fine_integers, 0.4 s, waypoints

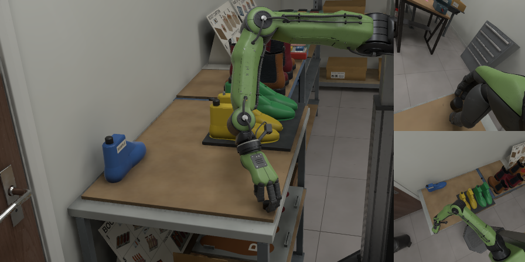R 444 -441 29, 0 0 -100, 81 58 0, 35, tips 15 21 124, 23 72 125, 6 72 125, -10 40 66. Base. Camera 1563 -316 746, -88 -24 -41, -23 97 -7
44433,-44140,2891,-14330,-27930,-56,3549,1507,2135,12402,2345,7157,12498,608,7211,12517,-980,3986,6643,0,0,0

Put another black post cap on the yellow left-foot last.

44364,-44154,2825,-14352,-27932,-31,1575,1510,3072,12402,2345,6276,12498,607,6319,12517,-981,3978,6644,-3,0,-5
